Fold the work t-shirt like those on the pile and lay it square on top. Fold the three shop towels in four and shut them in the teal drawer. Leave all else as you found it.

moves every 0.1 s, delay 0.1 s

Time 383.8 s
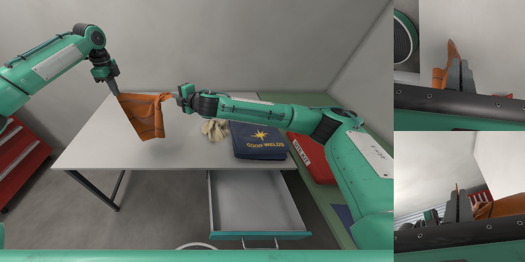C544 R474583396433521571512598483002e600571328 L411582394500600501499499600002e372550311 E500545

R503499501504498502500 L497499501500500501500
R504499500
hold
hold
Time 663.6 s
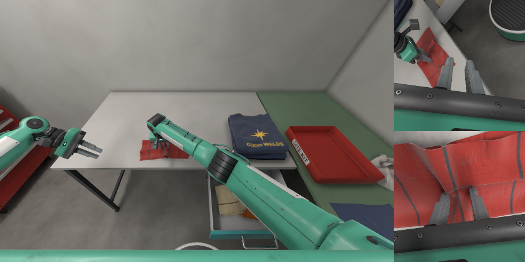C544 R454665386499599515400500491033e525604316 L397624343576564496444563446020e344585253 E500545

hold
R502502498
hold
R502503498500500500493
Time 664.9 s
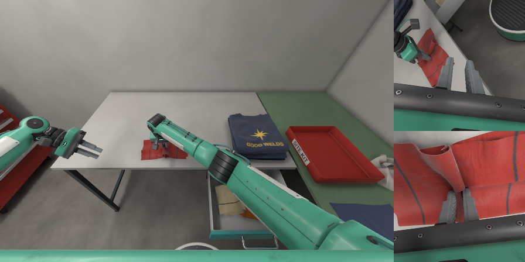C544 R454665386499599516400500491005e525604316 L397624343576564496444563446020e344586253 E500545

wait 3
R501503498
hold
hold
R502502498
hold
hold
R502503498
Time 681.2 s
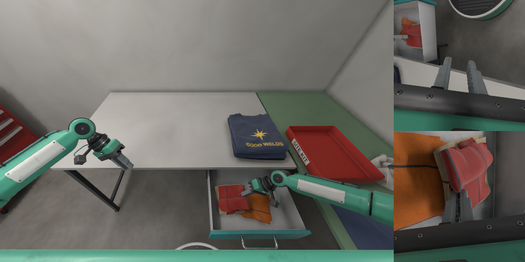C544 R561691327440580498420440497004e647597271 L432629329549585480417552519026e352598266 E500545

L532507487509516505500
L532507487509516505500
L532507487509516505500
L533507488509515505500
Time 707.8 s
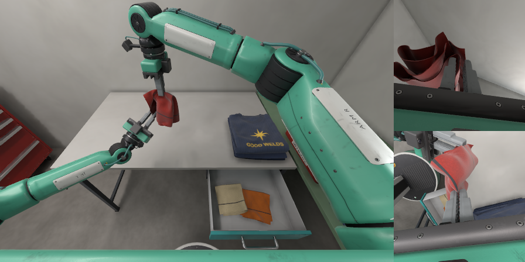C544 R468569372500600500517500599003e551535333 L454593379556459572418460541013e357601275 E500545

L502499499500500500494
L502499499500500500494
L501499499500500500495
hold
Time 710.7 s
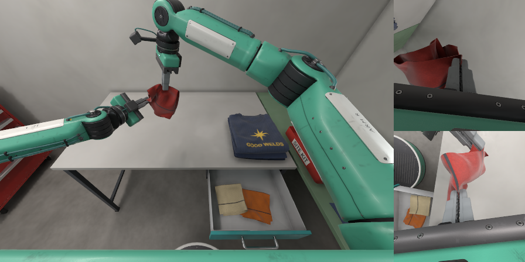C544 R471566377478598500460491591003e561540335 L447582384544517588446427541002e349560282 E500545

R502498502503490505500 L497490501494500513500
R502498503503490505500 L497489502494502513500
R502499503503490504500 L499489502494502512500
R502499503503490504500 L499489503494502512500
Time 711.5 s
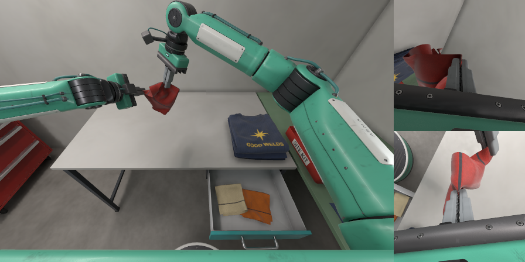C544 R471566381465594500438476574003e566545336 L444574387534546582476420555002e353536285 E500545

R502499501502495502521 L498488502494503513500
R504499499502494503500 L498488502495502513500
R507499497504492503500 L498488502495502513500
R510499496506489504500 L498488502494503512500
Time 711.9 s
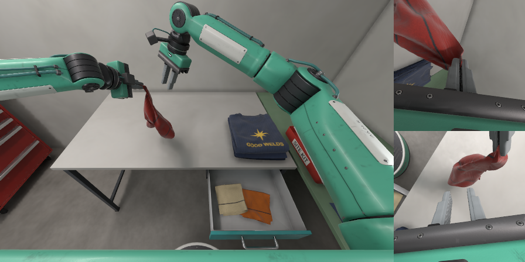C544 R472566382462592499432472568026e568546336 L443569388528559576493423563002e358525287 E500545

R512499495507486505500 L498488502494503512500
R512500495508485505500 L498490501495503513500
R512500495508485505503e518509498 L497491501496504513500e513484507
R511500494508485506500e517509498 L497490502499505512500e510486504
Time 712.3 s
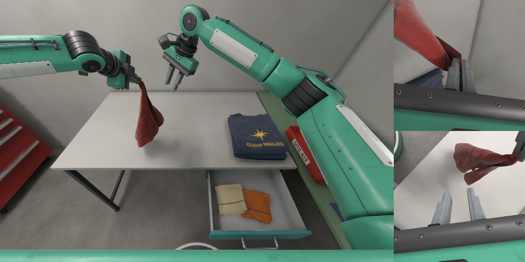C544 R476566380456590501423461551026e575551336 L441564389519570569510428569002e363517289 E500545

R509501494508485506500 L497490502502507511500
R508502494508484505500 L497490502503508511500
R507502495508484505500 L497490503503509511500
R506503496510486505500 L497490503502509511500
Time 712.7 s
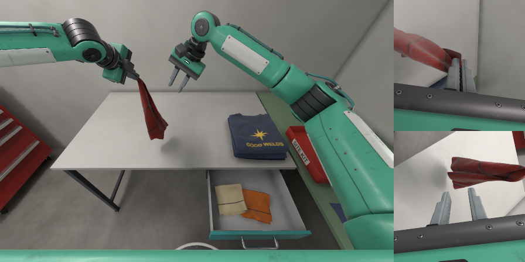C544 R479567378448586500418450527029e582555335 L439561391514572568528431567002e365513289 E500545

R506504496512488505500 L497490503502508511500
R506507496513489506500 L497490502503508511500
R505509496513489506500 L498490501503509510500
R504513495513489505500 L498491502503509510500
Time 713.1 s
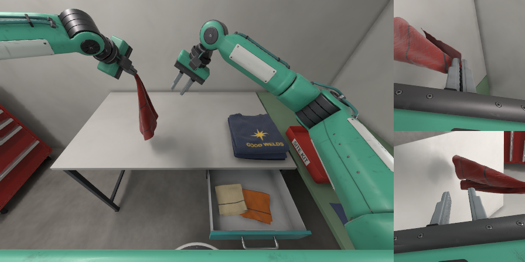C544 R482569377441581504419441502029e588561333 L438557392511572569547435560002e366511289 E500545

R503515495514489505500 L497491502503508511500e505494501
R504517496514489506500 L497492502503508511500e505494501
R504518495513489506500 L498492502503509511500e503496501
R503518495513490505500 L498493501503508511500
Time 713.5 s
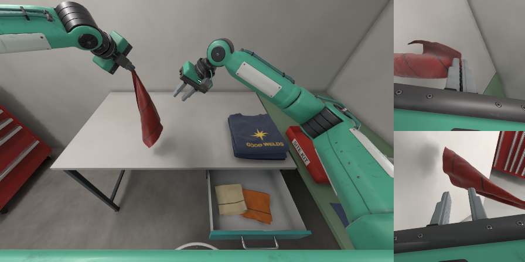C544 R483576376434575510426437476029e595570330 L436554394509571570564442550002e367509288 E500545

R501518496514490505500 L498494501503508511500
R501518496514489505500 L498494501503508511500
R501518496514489505500 L498494501503508511500
R500517497514491505500e508519491 L499494501504508511500
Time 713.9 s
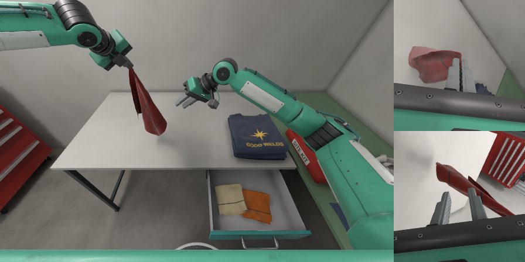C544 R483584374427567513436440452029e600580326 L435551395506569572578452540002e367508288 E500545

R499516497515492504500e508517491 L499495501504508512500
R498515498516493504500e507517491 L499495501504507512500
R498516498517494504500 L499495501503507511500e501502504
R497516498517495503500 L499494501503507511500e498508505
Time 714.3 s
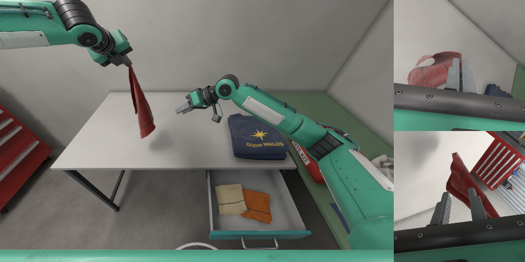C544 R482592374421559517447449432029e604588322 L434549396503566575589465528002e368507288 E500545

R495516499517494503500 L498495501504507511500
R494517499517494503500 L498496501504508511500
R495517499517495504500 L499495501504508511500
R494516499517495504500 L499495500503507511500
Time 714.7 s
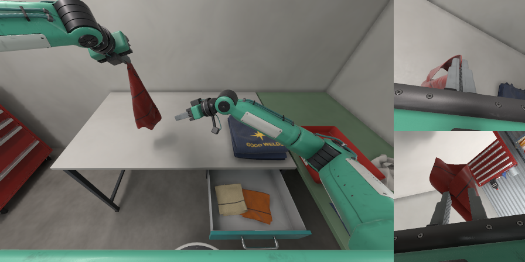C544 R480599373417550524456466417029e606595318 L433548397501563578596479516002e367509288 E500545

R493516499517494503500 L500496500503506510500
R492517499517494503500 L500497500503506509500
R492517499516495504500 L500498500503505508500
R492514499513496503500 L500498499502504506500
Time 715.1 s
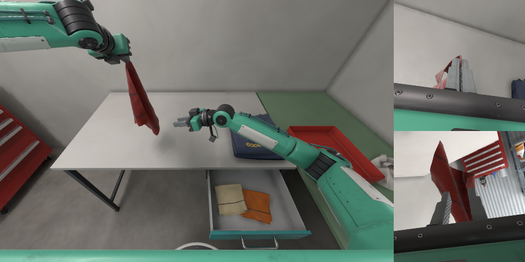C544 R477607374412539528465487407029e605603314 L432547398499559581600493506002e367508288 E500545

R494509499510496502500 L501498499501503505500
R497505499506498501500 L501498499501502503500
hold
hold
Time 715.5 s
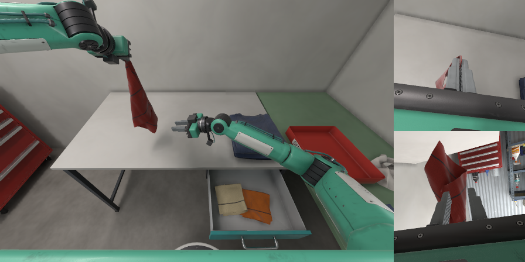C544 R474612374410532529470500405029e604607312 L432546398499558582600500501002e367508288 E500545

hold
hold
hold
hold
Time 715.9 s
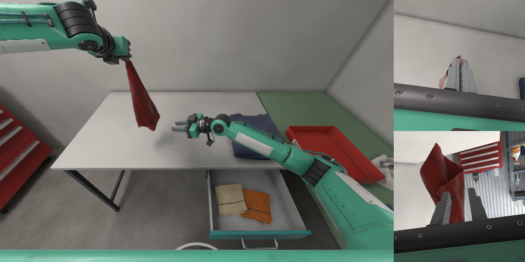C544 R474612374410532529470500405029e604608312 L432546398499557582600500501002e367508288 E500545

hold
hold
hold
hold
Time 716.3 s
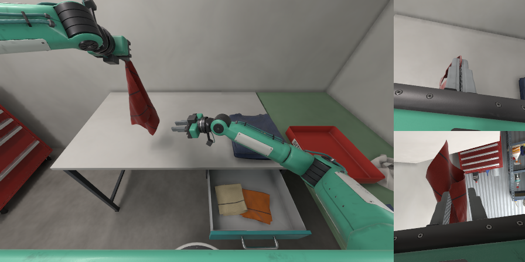C544 R474612374410532529470500405029e604608312 L432546398499557582600500501002e367508288 E500545

hold
hold
hold
hold
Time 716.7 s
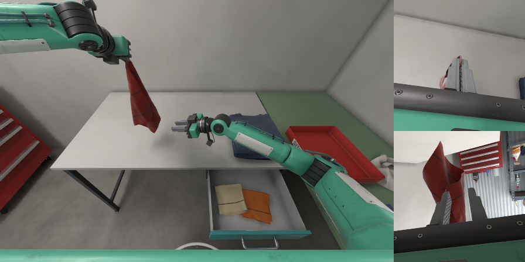C544 R474612374410532529470500405029e604608312 L432546398499557582600500501002e367508288 E500545

hold
hold
hold
hold
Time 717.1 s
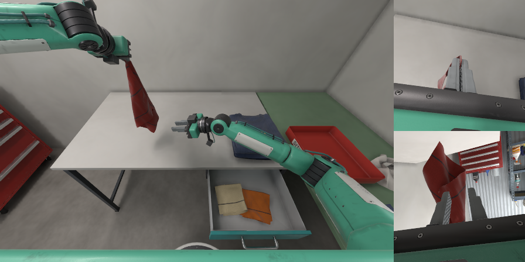C544 R474612374410532529470500405029e604608312 L432546398499557582600500501002e367508288 E500545

hold
hold
hold
hold
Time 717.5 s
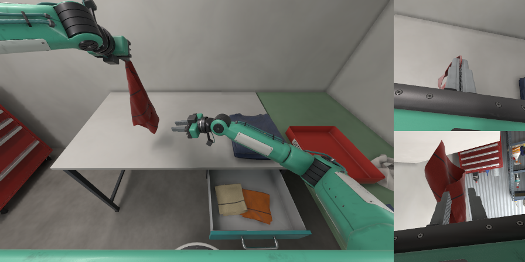C544 R474612374410532529470500405029e604608312 L432546398499557582600500501002e367508288 E500545

hold
hold
hold
hold
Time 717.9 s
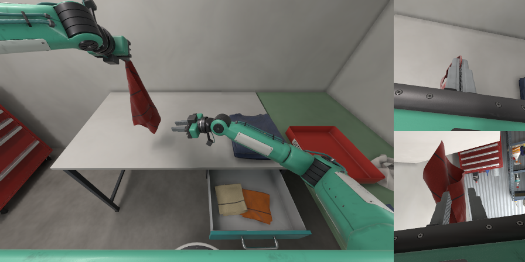C544 R474612374410532529470500405029e604608312 L432546398499557582600500501002e367508288 E500545

hold
hold
hold
hold
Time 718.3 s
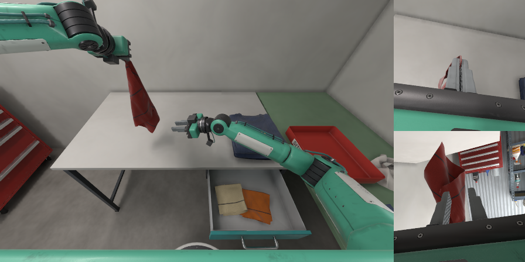C544 R474612374410532529470500405029e604608312 L432546398499557582600500501002e367508288 E500545

hold
hold
hold
hold
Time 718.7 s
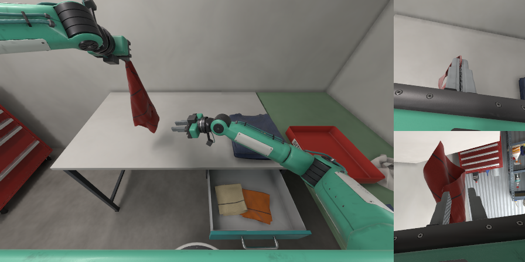C544 R474612374410532529470500405029e604608312 L432546398499557582600500501002e367508288 E500545

hold
hold
hold
hold
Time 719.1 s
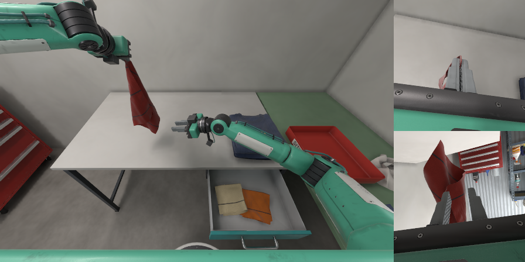C544 R474612374410532529470500405029e604608312 L432546398499557582600500501002e367508288 E500545

hold
hold
hold
hold
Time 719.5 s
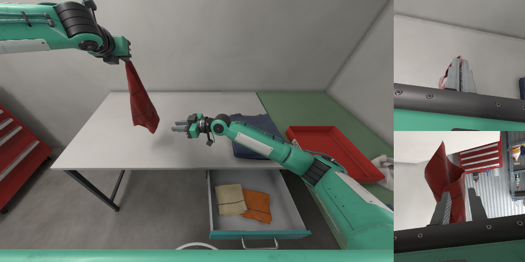C544 R474612374410532529470500405029e604608312 L432546398499557582600500501002e367508288 E500545

hold
hold
hold
hold
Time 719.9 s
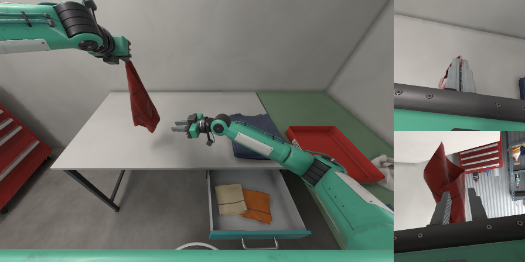C544 R474612374410532529470500405029e604608312 L432546398499557582600500501002e367508288 E500545

hold
hold
hold
hold
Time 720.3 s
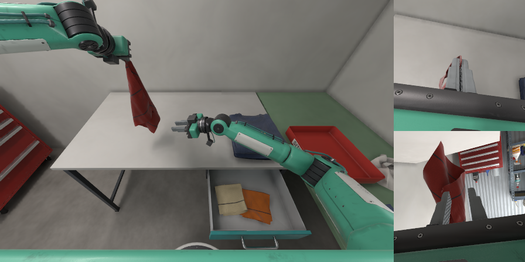C544 R474612374410532529470500405029e604608312 L432546398499557582600500501002e367508288 E500545

hold
hold
hold
hold
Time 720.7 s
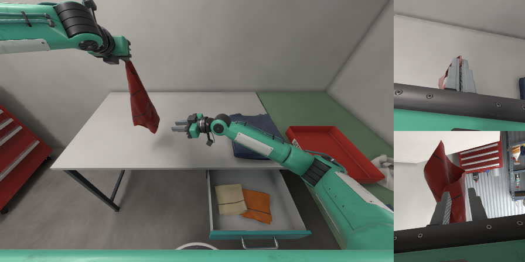C544 R474612374410532529470500405029e604608312 L432546398499557582600500501002e367508288 E500545

hold
L500499498500498500500
L500498498499494500500
L500498497499491500500
L501499497499488500500e515489509
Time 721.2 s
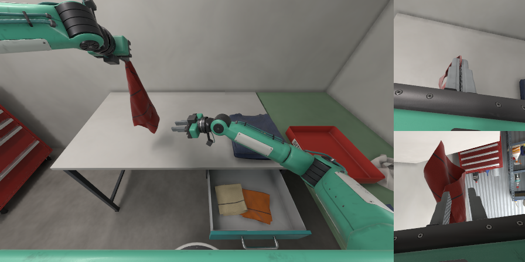C544 R474612374410532529470500405029e604608312 L432546398496558581600500505002e368507288 E500545

L500499497499486500500
L499498496499484500500
L499499496499484500500
L499499496499484500500
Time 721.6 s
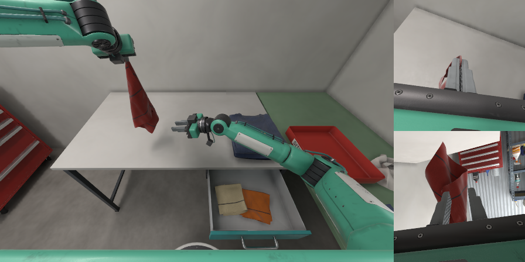C544 R474612374410532529470500405029e604608312 L431546397480559578597499525002e374503292 E500545

L499499496499484500500
L499499495499484500500e524489512
L499499495499483500500
L499498495499483500500
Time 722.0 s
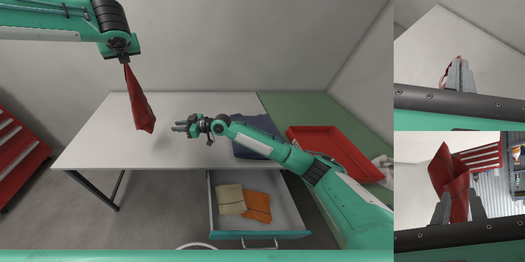C544 R474612374410532529470500405029e604608312 L431546395463560571588499547002e382498296 E500545

L499499495499484500500
L499499495499484499500
L499499495498484499500
L499499495498484498500
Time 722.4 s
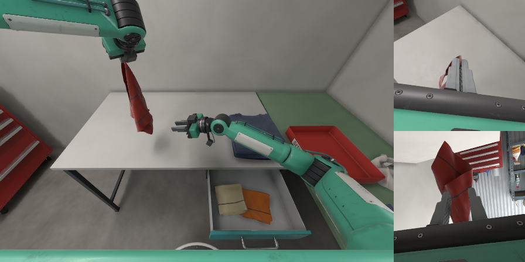C544 R474612374410532529470500405029e604608312 L430546394448562559574499567002e391495300 E500545

L499499495499484497500
L500499494499484497500e518499510
L500499494499484498500e519499510
L500499494499484498500e517501511
